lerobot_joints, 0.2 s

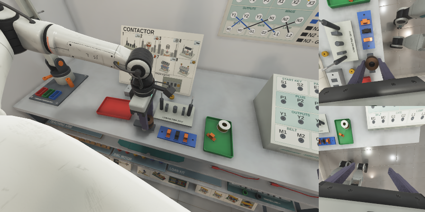R joints 121 64 -100 123 -69 98 -121, 350 -267 254, 0 0 -100, 0 -100 0, 128. L joints 101 55 -113 120 -92 74 -12, 386 232 77, 1 0 -100, -97 -23 -1, 47. Torso joints 344. Base. Head 29 49. Camera 138 38 530, 57 32 -76, 49 -87 0
{"right_j1.pos": 121.0, "right_j2.pos": 64.3, "right_j3.pos": -99.7, "right_j4.pos": 123.1, "right_j5.pos": -68.8, "right_j6.pos": 98.0, "right_j7.pos": -120.8, "right_grip.pos": 100, "left_j1.pos": 100.9, "left_j2.pos": 54.9, "left_j3.pos": -113.3, "left_j4.pos": 120.4, "left_j5.pos": -92.4, "left_j6.pos": 74.2, "left_j7.pos": -12.1, "left_grip.pos": 37, "t1.pos": 344.0, "forward.pos": 0.0, "left.pos": 0.0, "turn_left.pos": 0.0, "pan.pos": 29.4, "tilt.pos": 49.3}

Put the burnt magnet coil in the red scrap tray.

{"right_j1.pos": 120.9, "right_j2.pos": 64.3, "right_j3.pos": -99.8, "right_j4.pos": 123.1, "right_j5.pos": -68.9, "right_j6.pos": 97.9, "right_j7.pos": -120.8, "right_grip.pos": 100, "left_j1.pos": 101.2, "left_j2.pos": 65.4, "left_j3.pos": -114.4, "left_j4.pos": 121.5, "left_j5.pos": -93.6, "left_j6.pos": 75.6, "left_j7.pos": -21.2, "left_grip.pos": 29, "t1.pos": 344.4, "forward.pos": -0.2, "left.pos": 0.0, "turn_left.pos": 0.0, "pan.pos": 29.3, "tilt.pos": 49.2}
